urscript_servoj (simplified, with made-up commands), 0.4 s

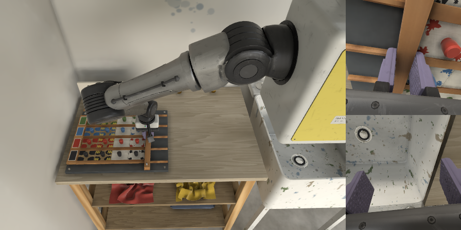R joints -18 23 -20 140 23 -109 22, 221 -185 1028, -2 14 -99, -24 96 14, 94. L joints 4 66 -53 91 55 -48 28, 284 483 860, 0 0 -100, 0 100 0, 22. Torso joints 582. Base. Camera -408 394 1743, 67 -2 -74, -2 -100 0
right: servoj([-0.3155, 0.4084, -0.3527, 2.4362, 0.4007, -1.9080, 0.3837])
right: rq_move(0)
left: servoj([0.0676, 1.1515, -0.9214, 1.5959, 0.9560, -0.8306, 0.4930])
left: rq_move(196)
set_torso([0.582])
set_base([0.000, 0.000, 0.0000])

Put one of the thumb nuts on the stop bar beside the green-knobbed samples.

left: servoj([0.0665, 1.1592, -0.9194, 1.6077, 0.9570, -0.8343, 0.4981])
left: rq_move(163)
set_base([0.000, 0.000, 0.0002])
